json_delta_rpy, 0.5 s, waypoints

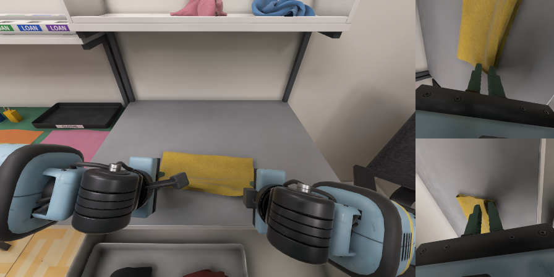R 473 -116 146, 67 -1 -75, -74 6 -67, 14. L 500 126 150, 66 -5 -75, -75 6 -66, 14. Base. Head 0 42. Camera 243 0 522, 74 0 -67, 0 -100 0

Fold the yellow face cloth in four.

{"right": {"position": {"x": -19.0, "y": -20.9, "z": 26.6}, "rotation": {"roll": -5.6, "pitch": 9.1, "yaw": 10.2}, "grip": 0.17}, "left": {"position": {"x": -25.9, "y": 16.5, "z": 32.7}, "rotation": {"roll": 0.0, "pitch": 4.2, "yaw": -0.4}, "grip": 0.18}, "base": {"forward": -0.1, "left": 0.0, "turn_left": 0.0}}
